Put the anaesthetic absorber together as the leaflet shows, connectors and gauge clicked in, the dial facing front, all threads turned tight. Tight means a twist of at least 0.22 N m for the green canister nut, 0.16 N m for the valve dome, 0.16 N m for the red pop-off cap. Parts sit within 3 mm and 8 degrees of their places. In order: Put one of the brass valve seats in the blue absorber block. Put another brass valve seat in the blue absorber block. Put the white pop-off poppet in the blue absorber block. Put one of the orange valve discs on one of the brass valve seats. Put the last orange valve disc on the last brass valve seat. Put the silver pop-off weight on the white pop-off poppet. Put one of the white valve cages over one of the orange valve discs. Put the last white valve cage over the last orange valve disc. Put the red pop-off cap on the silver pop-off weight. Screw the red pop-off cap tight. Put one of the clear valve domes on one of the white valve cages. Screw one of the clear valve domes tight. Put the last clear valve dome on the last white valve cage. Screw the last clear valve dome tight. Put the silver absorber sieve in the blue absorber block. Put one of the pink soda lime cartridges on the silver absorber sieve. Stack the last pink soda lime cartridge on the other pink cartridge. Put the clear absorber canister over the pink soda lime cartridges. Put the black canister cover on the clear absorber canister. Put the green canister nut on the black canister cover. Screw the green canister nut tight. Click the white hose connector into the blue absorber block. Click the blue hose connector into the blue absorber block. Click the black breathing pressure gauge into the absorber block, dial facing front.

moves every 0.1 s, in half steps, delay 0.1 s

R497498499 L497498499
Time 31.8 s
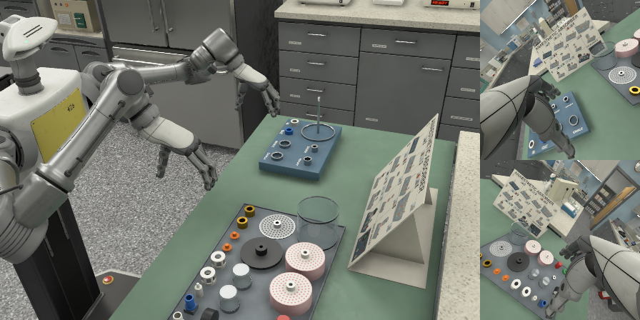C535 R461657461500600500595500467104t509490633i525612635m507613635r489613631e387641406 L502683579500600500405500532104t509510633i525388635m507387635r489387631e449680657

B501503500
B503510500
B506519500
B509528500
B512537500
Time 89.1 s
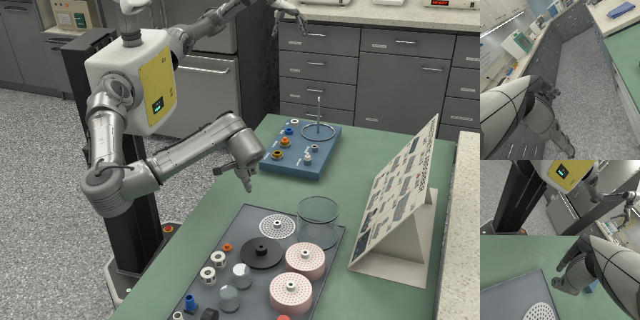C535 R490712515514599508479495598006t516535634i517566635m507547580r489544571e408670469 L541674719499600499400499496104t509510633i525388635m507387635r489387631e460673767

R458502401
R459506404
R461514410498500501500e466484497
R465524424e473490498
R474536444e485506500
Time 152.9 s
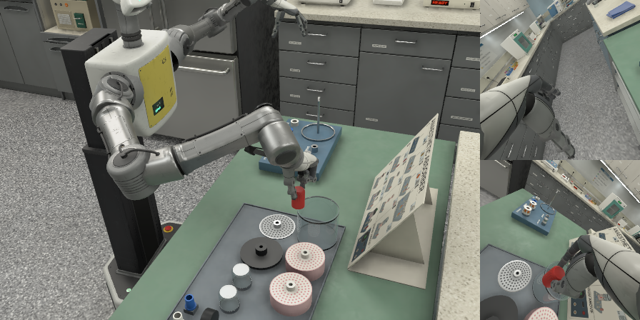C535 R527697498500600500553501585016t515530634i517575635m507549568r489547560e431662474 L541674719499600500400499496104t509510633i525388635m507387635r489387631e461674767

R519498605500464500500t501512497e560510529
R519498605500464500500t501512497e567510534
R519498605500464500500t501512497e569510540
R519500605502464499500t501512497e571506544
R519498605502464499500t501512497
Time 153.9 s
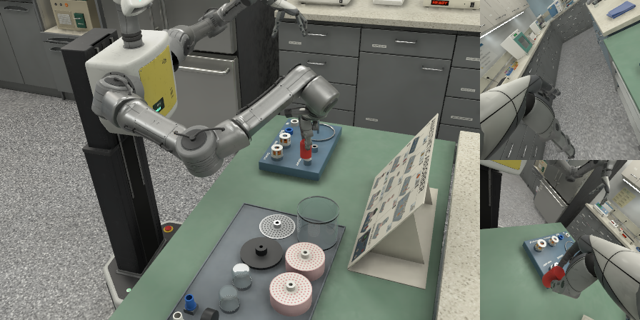C535 R539698556500600500487500599016t515530634i517575635m507549568r489547560e467666500 L541674719499600500400499496104t509510633i525388635m507387635r489387631e461674767

R514520579500470500500t501512497e553500569
R510526563502476499500t501512497
R505528543501482497500t501512497
R501532522499488498500t501512497
R498524505500494500500t501512497
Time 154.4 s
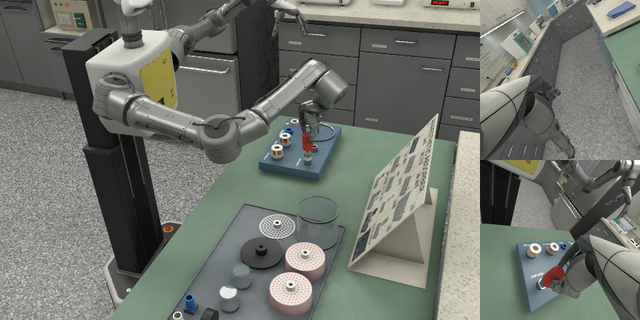C535 R542706571500600499466501594016t515530634i517575635m507549568r489547560e477668513 L541674719499600500400499496104t509510633i525388635m507387635r489387631e461673767

R497510499t501512497
R497500499t501512497
Rt501512497
Rt501512497
Rt501512497
Rt501512497
R498498494t501512497
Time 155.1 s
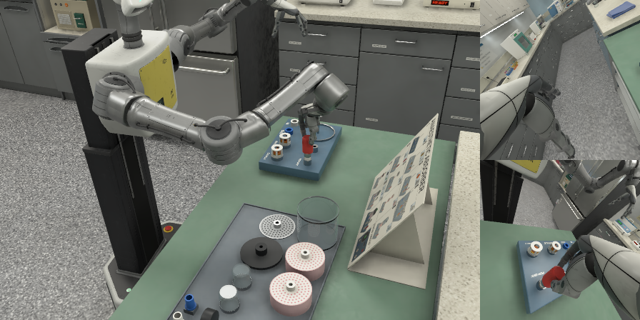C535 R542708572500600500465500594016t515530634i517575635m507549568r489547560e477669514 L541674719499600500400499496104t509510633i525388635m507387635r489387631e461674767

Rt501512497
R497498497t501512497
Rt501512497
Rt501511497
Rt501511497
R496502500t501512497
R496506502t501512497
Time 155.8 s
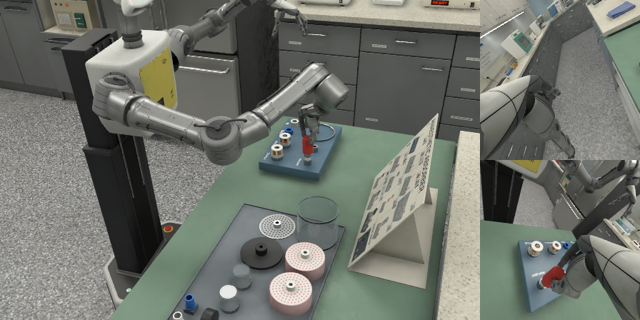C535 R542708571500600500466500594016t515530634i517574635m507549568r489547560e477669513 L541674719499600500400499496104t509510633i525388635m507387635r489387631e461674767

R498508501t501512497
R497508499t501512497
R496510500t501512497
R496510500t501512497
R497510499t501512497
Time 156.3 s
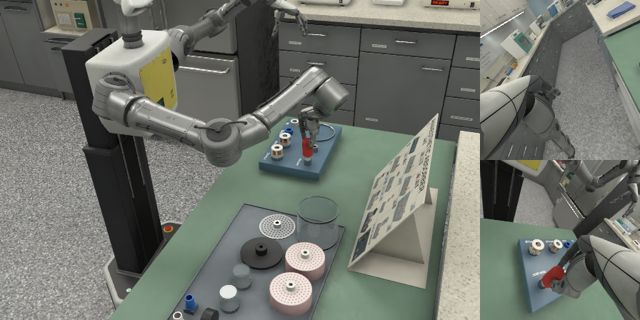C535 R542711571500600499466500594016t515530634i517575635m507549568r489547560e476671514 L541674719499600500400499496104t509510633i525388635m507387635r489387631e461674767

R497508499t501512497
R497508499t501512497
R497508499t501512497
R497510499t501512497
R497510499t501512497
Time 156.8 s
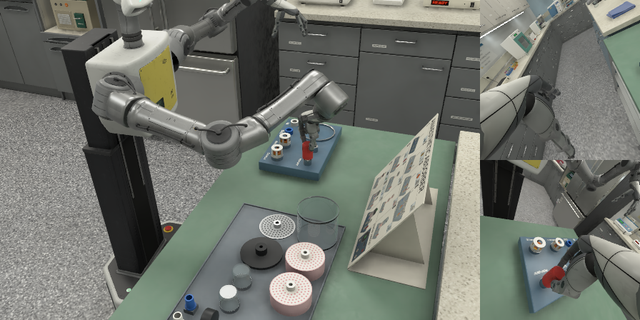C535 R542714571500600500465500594016t515530634i517575635m507549568r489547560e476673514 L541674719499600500400499496104t509510633i525388635m507387635r489387631e461674767

R497508499t501512497
R496508500t501512497
R496510500t501512497i501488497
R497510497t501512497
R497508499
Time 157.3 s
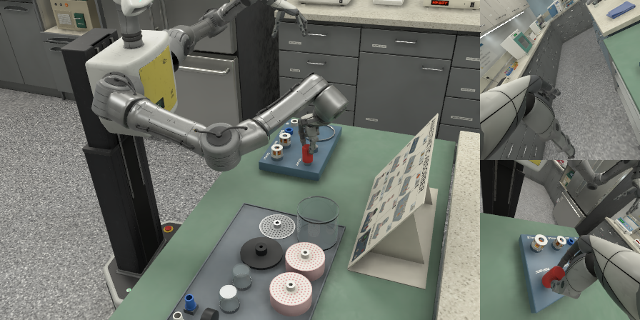C535 R542717571500600499466500594016t515530634i516574635m507549568r489547560e476675514 L541674719499600500400499496104t509510633i525388635m507387635r489387631e461674767

R497508499t501512497
R497510499t501512497
R496508502
R497498499
hold
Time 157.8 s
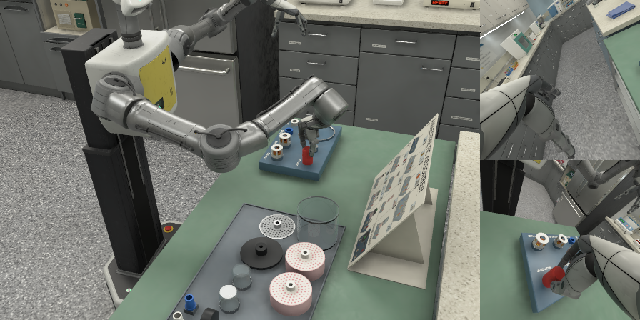C535 R542718571500600500466500594017t515528634i516573634m507549568r489547560e476676514 L541674719500600500400500496104t509510633i525388635m507387635r489387631e461674767

Rt501514497
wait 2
Rt501513497
R496496502t501513497
R496492502t501513497
R498488501t501514497
Rt501514497
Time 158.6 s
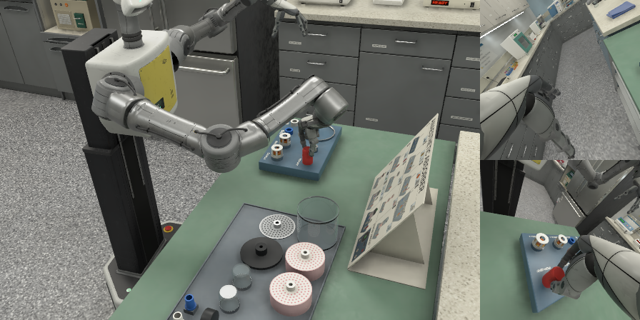C535 R542718571500600499466500594017t515528634i516573634m507549568r489547560e476675514 L541674719499600500400499496104t509510633i525388635m507387635r489387631e461674767

Rt501514497
Rt501514497
Rt501514497
Rt501514497
Rt501514497
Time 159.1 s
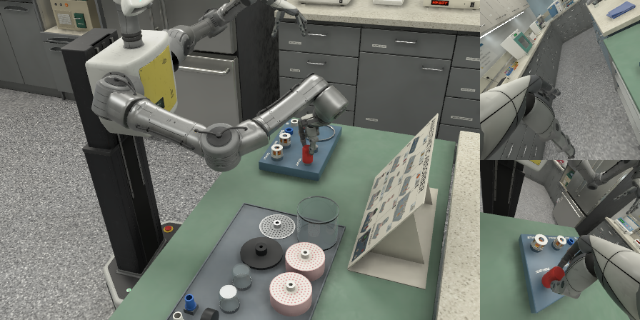C535 R542717572500600499465500594017t515529634i516573635m507549568r489547560e476675514 L541674719499600500400499496104t509510633i525388635m507387635r489387631e461674767

R496500500t501513497
R496504500t501513497
R496506500t501513497
R497506499t501513497
R498506501t501513497
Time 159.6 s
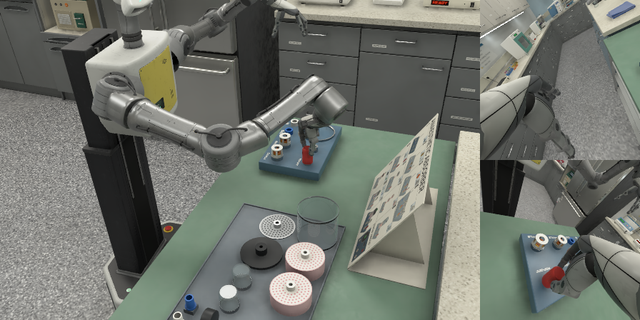C535 R542718571500600499466501594017t515528634i516573634m507549568r489547560e476676514 L541674719499600500400499496104t509510633i525388635m507387635r489387631e461674767

Rt501514496i501491498
R497498499t501514496
Rt501514496
Rt501514497i502491498
Rt501514497
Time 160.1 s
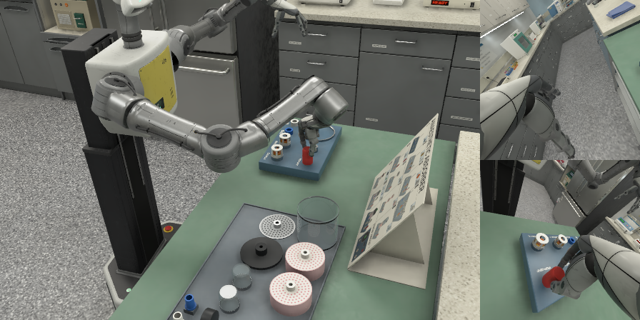C535 R542718571500600500466500594017t515528634i517573635m507549568r489547560e476676514 L541674719499600500400499496104t509510633i525388635m507387635r489387631e461674767

Rt501514497
Rt501514497
R496498502500504500500t501514497
R496498502500536500500t501514497
R496500502499574498500t501514497
R496500500501594497500
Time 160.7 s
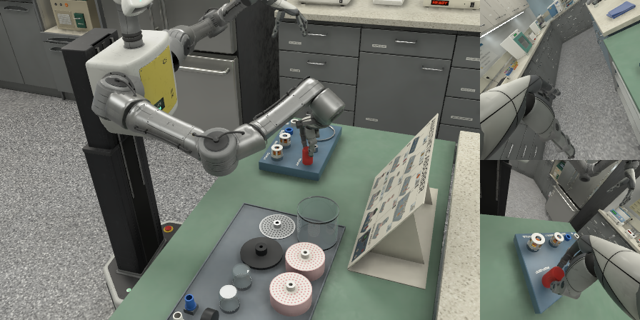C535 R542718571500600498493501600017t515527634i517572634m507549568r489547560e471678507 L541674719499600500400499496104t509510633i525388635m507387635r489387631e461674767

R496498500502598499500
R496498500502598499500t502515496
R496500502501598497500
R496500502501598497500
R494500502501598497500t502514497
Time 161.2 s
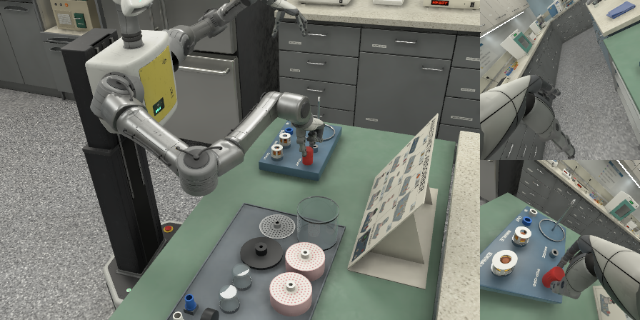C535 R542718571499600499575502566017t515528634i517573635m507549568r489547560e460682496 L541674719499600500400499496104t509510633i525388635m507387635r489387631e461674767

R497500503501598497500
R497498503500598500500
R497500503500598500500
R499500503499598498500
R499500503497598499500
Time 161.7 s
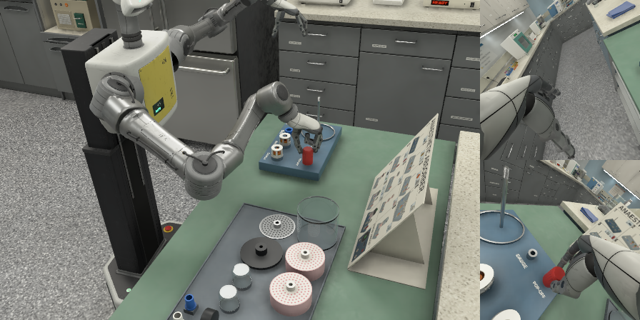C535 R542718571500600501598501479017t515529634i517574635m507549568r489547560e466691506 L541674719499600500400499496104t509510633i525388635m507387635r489387631e461674767

R498500505496600502500e559480573
R498500505497600503500e563432560
R500500504498598501500e562394554
R499500503498598501500e559366557
R500500500499594503500t501511497i501487497e548372562
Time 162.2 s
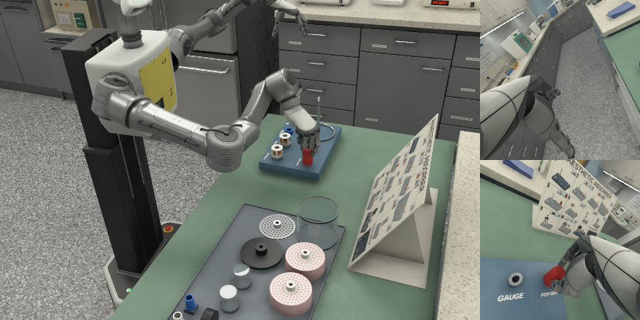C535 R542719572500600501541501409016t515531634i516575635m507549568r489547560e481671522 L541674719500600500400500496104t509510633i525388635m507387635r489387631e461673767

R499498498499562503500e529424548
hold
R497498499
R497498499500500500500
Rt501509498i502490498
